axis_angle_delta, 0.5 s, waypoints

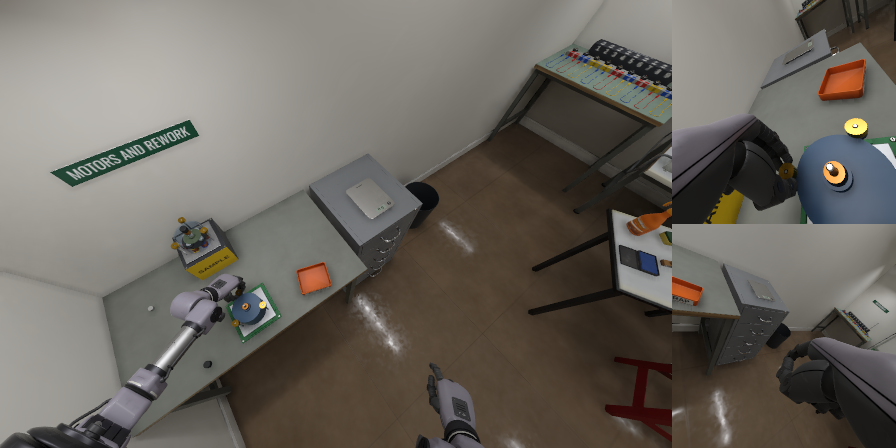R 231 -251 246, 0 0 -100, 100 0 0, 0, tips 32 78 94, 26 110 121, 5 41 64, -11 37 59, -27 36 54. L 319 444 104, -1 -1 -100, -100 9 1, 17, tips 15 -31 124, 22 -63 125, 5 -63 125, -12 -42 56, -27 -39 52. Base. Camera 223 21 1018, 47 15 -87, 31 -95 0

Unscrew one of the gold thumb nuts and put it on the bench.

right position: 0.0 0.0 0.0; thumb: 0.0 0.0 0.0; index: 0.0 0.0 0.0; middle: 0.0 -0.1 0.0; ring: 0.0 0.0 0.0; little: 0.0 0.0 0.0
left position: 0.2 0.0 0.0; rotation: 0.01 -0.01 1.00 50.8; gripper: 0.3; thumb: 0.2 -1.4 -0.4; index: -0.1 0.7 -0.2; middle: 0.0 0.8 -0.4; ring: 0.0 -0.1 -0.1; little: 0.0 -0.1 -0.1
base: 0.0 0.0 0.0
